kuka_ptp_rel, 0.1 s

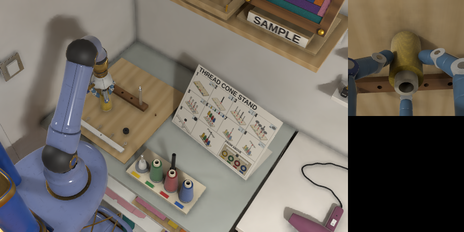R joints -13 36 17 108 -17 38 -16, 463 201 88, 1 0 -100, 56 83 1, 39, tips 0 -27 146, 23 13 146, -25 15 146. Torso joints 581. Base. Camera -275 -647 1439, 50 32 -80, 59 -81 4

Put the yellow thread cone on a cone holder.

PTP_REL {A1 0.41, A2 -0.85, A3 0.27, A4 0.41, A5 0.26, A6 0.42, A7 -0.32}
GRIP(23.8)
